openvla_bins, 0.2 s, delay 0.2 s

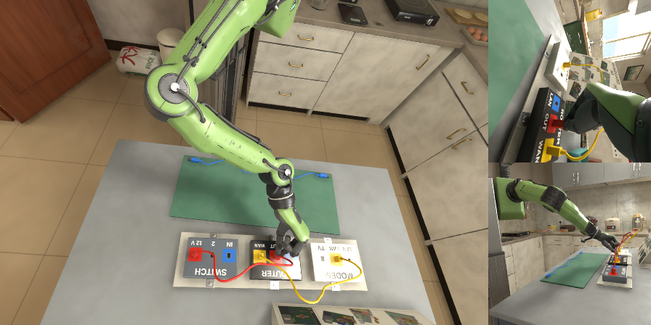R 98 236 583, -38 88 29, 88 44 -19, 0, tips 14 40 125, 17 50 125, 7 44 69, -10 41 61. Base. Camera 1538, 12 -50 -86

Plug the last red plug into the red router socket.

129 127 128 128 128 128 1 128 117 130 126 140 130 128 128 131 128 128 131 128 128 128
